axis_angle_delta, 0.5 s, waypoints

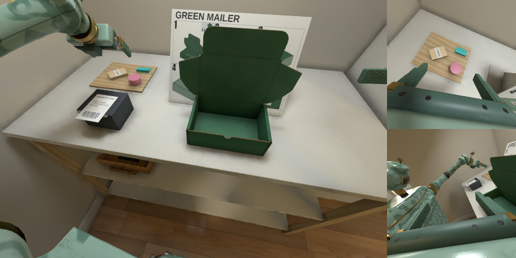R 433 -162 304, -18 98 -7, 93 15 -33, 110. L 623 465 164, 61 23 -76, 34 -94 0, 110. Base. Camera 209 26 415, 60 21 -77, 33 -94 0

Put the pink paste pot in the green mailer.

right position: 0.0 -0.1 0.0; rotation: 0.41 -0.75 0.51 0.1
left position: 0.0 0.0 0.0; rotation: 0.36 -0.93 0.04 0.1
base: 0.1 2.5 -4.2
